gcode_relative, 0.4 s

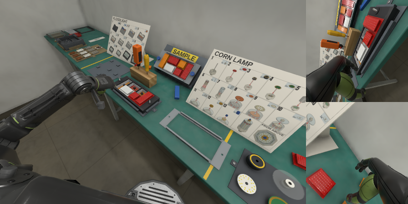R 361 -623 99, 1 -6 -100, 99 -15 2, 73, tips 15 3 124, 24 91 126, 6 91 125, -10 40 66, -21 39 60. L 497 355 82, 31 46 -83, -84 55 -1, 36, tips 15 -12 124, 15 -81 126, 6 -44 74, -10 -40 66, -21 -39 60. Base. Head 12 48. Camera 97 15 510, 65 14 -74, 21 -98 0

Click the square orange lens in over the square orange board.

T1 G91 G1 X19.6 Y-93.7 Z-12.2 A2.7 B-0.3 C-9.4 S73.4
T2 G91 G1 X0.0 Y-0.3 Z0.1 A0.0 B0.0 C0.0 S35.6
